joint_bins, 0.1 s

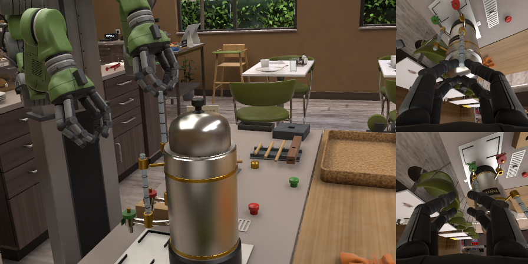R joints 15 -25 66 89 142 134 21, 502 -265 1080, 43 8 -90, -17 99 1, 20, tips 18 -18 146, 18 18 147, -18 17 146, -18 -18 146. L joints -38 17 47 73 101 153 50, 541 -93 1158, 42 -3 -91, 9 100 1, 7, tips 19 11 146, 18 -13 146, -18 -7 146, -18 4 146. Torso joints 808. Base. Camera 1249 -677 1331, -69 67 -29, 71 71 -5

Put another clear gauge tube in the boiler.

128 128 128 128 128 128 128 39 128 128 128 128 128 128 128 128 128 128 128 128 128 127 118 134 135 119 136 0 128 128 128 128 128 128 128 128 128 128 128 128 128 128 128 128
